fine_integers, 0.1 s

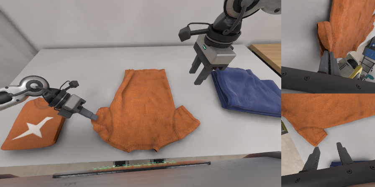R 358 -216 1012, -1 1 -100, 100 -4 -1, 45. L 292 178 864, -22 -60 -77, -26 -72 64, 2. Base. Head -4 55. Camera 112 -5 1274, 57 -4 -82, -7 -100 0
35816,-21574,101232,-22574,-21682,-31,4477,29157,17790,86444,24160,-4156,-1524,243,0,0,0,-691,9587

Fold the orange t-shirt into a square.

35811,-21574,101235,-22575,-21685,-28,4477,29084,19421,85222,23877,-4209,-1626,58,-24,1,0,-690,9571
